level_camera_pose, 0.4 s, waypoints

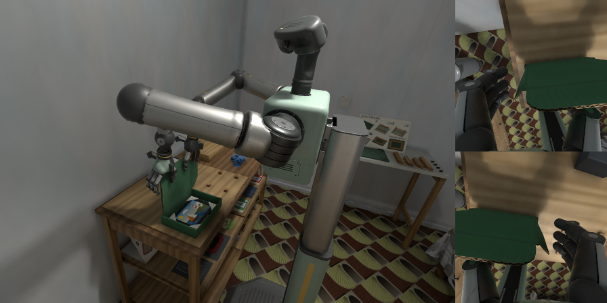R -166 567 1019, -14 99 2, 20 1 98, 78, tips 0 -49 145, 23 47 147, 0 46 147, -23 46 147. L -249 569 823, -11 99 8, 58 0 81, 78, tips 0 49 145, 23 -47 147, 0 -47 147, -23 -47 147. Base. Camera 798, 3 43 90, 100 -6 0
R459642505486599502520501598078t500500500i500500500m500500500r500500500 L438642456489599508558500581078t500500500i500500500m500500500r500500500 B500500500

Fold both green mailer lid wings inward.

R459642503486599502524502597078 L439642458489599509557499582078
